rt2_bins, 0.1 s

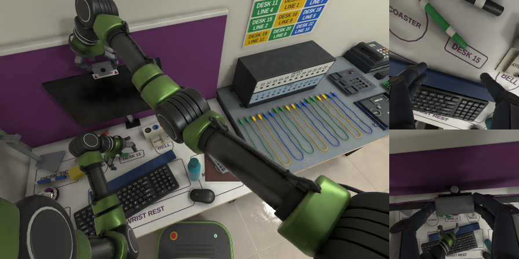R 656 342 1172, 37 14 -92, 35 -94 0, 64, tips 0 -40 145, 12 41 146, -12 41 147. L 441 326 829, 0 0 -100, 70 -72 0, 100, tips 0 60 146, 12 -58 146, -12 -58 146. Base. Head 0 57. Camera 104 3 1597, 54 0 -84, 0 -100 0

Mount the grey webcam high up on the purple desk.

0 128 128 129 128 128 128 152 128 122 129 128 134 129 128 134 129 128 128 128 128 128 128 52 128 128 128 128 128 128 128 128 128 128 128 128 128 128
